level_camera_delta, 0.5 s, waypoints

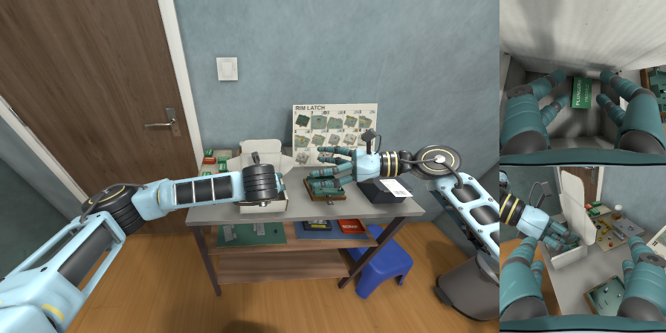R 197 284 375, -85 34 41, 43 0 90, 112, tips 19 -66 131, 19 66 131, -19 66 131, -19 -66 131. L 53 383 395, 15 71 69, 96 -28 8, 42, tips 19 29 131, 19 -29 131, -19 -27 130, -19 27 130. Base. Camera 429, 0 61 80, 100 0 0

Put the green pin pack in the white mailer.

R500500500i500500500m500500500r500500500 L446438481497500503501t500500500i500499500m500498501r500502500
